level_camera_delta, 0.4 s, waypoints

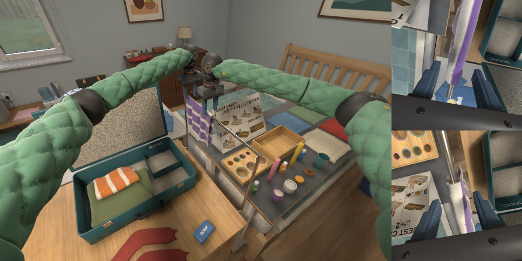R 62 436 685, 0 100 0, -84 0 -54, 48. L -33 435 832, 0 100 0, -85 0 -53, 48. Base. Head -5 38. Camera 1634, -1 64 77, 100 1 0

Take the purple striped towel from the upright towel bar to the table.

R496529502500500500497 L499530501500500501497 B500500500
